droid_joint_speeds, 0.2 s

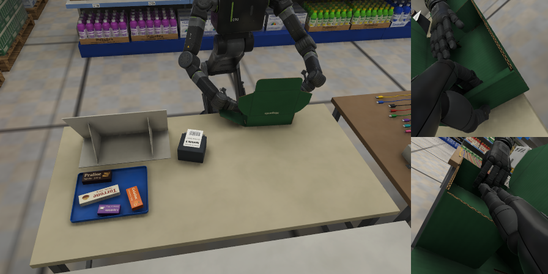R joints 39 24 -46 59 111 -56 -81, 510 -63 788, 2 48 -88, 25 85 47, 30, tips 55 104 75, 26 144 97, 4 153 102, -18 145 98, -40 123 85. L joints 53 21 -46 55 82 -81 -79, 533 135 820, 0 0 -100, 10 99 0, 13, tips 16 -35 122, 24 -62 125, 5 -63 124, -12 -64 120, -27 -66 109. Torso joints 335. Base. Camera 1632 -639 1843, -68 19 -71, 25 97 2

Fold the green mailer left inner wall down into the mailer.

[0.00, 0.00, 0.00, 0.00, 0.00, 0.00, 0.00, 0.68, 0.011, -0.004, -0.001, 0.000, 0.000, 0.000, 0.000, 0.000, 0.000, 0.000, 0.000, 0.000, 0.000, 0.000, 0.000, 0.12, 0.07, 0.04, 0.24, 0.04, -0.22, 0.19, 0.88, 0.000, 0.000, 0.000, 0.000, 0.000, 0.000, 0.000, 0.005, 0.000, 0.000, 0.000, 0.000, 0.000, 0.000, 0.000, 0.000, 0.000, 0.000, 0.00]
